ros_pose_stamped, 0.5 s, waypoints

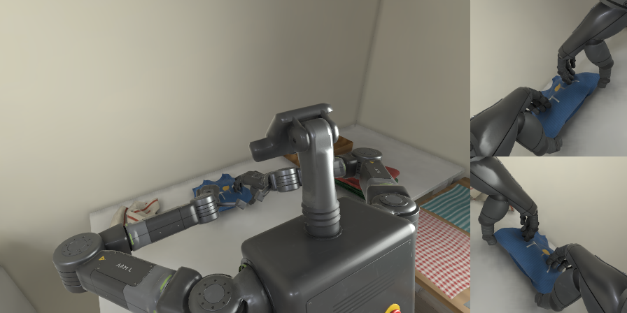R 534 -67 38, 35 12 -93, 87 32 37, 57, tips 15 11 125, 21 83 125, 4 83 126, -13 84 122, -28 85 109. L 535 50 38, 34 -15 -93, -84 38 -38, 58, tips 15 -10 124, 21 -83 125, 4 -83 125, -12 -84 121, -27 -86 109. Base. Camera -157 293 675, 77 -37 -51, -46 -89 -5
right_pose: {position: {x: 0.5340, y: -0.0673, z: 0.0383}, orientation: {x: 0.564, y: 0.803, z: 0.154, w: 0.112}}
right_gripper: {position: 0.0574}
right_thumb: {thumb_x: 0.0151, thumb_y: 0.0107, thumb_z: 0.1248}
right_index: {index_x: 0.0209, index_y: 0.0832, index_z: 0.1255}
right_middle: {middle_x: 0.0039, middle_y: 0.0832, middle_z: 0.1257}
right_ring: {ring_x: -0.0126, ring_y: 0.0838, ring_z: 0.1216}
right_little: {little_x: -0.0278, little_y: 0.0855, little_z: 0.1093}
left_pose: {position: {x: 0.5354, y: 0.0495, z: 0.0378}, orientation: {x: -0.532, y: 0.825, z: -0.160, w: 0.106}}
left_gripper: {position: 0.0579}
left_thumb: {thumb_x: 0.0148, thumb_y: -0.0104, thumb_z: 0.1243}
left_index: {index_x: 0.0208, index_y: -0.0833, index_z: 0.1253}
left_middle: {middle_x: 0.0041, middle_y: -0.0833, middle_z: 0.1253}
left_ring: {ring_x: -0.0122, ring_y: -0.0838, ring_z: 0.1214}
left_little: {little_x: -0.0274, little_y: -0.0858, little_z: 0.1093}
base: {forward: 0.0000, left: 0.0000, turn_left: 0.000}

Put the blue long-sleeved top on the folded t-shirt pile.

right_pose: {position: {x: 0.5345, y: -0.0674, z: 0.0297}, orientation: {x: 0.565, y: 0.803, z: 0.154, w: 0.112}}
right_gripper: {position: 0.0577}
right_thumb: {thumb_x: 0.0151, thumb_y: 0.0105, thumb_z: 0.1248}
right_index: {index_x: 0.0209, index_y: 0.0833, index_z: 0.1255}
right_middle: {middle_x: 0.0039, middle_y: 0.0833, middle_z: 0.1257}
right_ring: {ring_x: -0.0125, ring_y: 0.0834, ring_z: 0.1216}
right_little: {little_x: -0.0277, little_y: 0.0856, little_z: 0.1092}
left_pose: {position: {x: 0.5367, y: 0.0498, z: 0.0297}, orientation: {x: -0.532, y: 0.824, z: -0.160, w: 0.105}}
left_gripper: {position: 0.0575}
left_thumb: {thumb_x: 0.0149, thumb_y: -0.0104, thumb_z: 0.1243}
left_index: {index_x: 0.0208, index_y: -0.0836, index_z: 0.1253}
left_middle: {middle_x: 0.0041, middle_y: -0.0834, middle_z: 0.1253}
left_ring: {ring_x: -0.0122, ring_y: -0.0840, ring_z: 0.1214}
left_little: {little_x: -0.0273, little_y: -0.0852, little_z: 0.1093}
base: {forward: -0.0002, left: 0.0000, turn_left: 0.000}
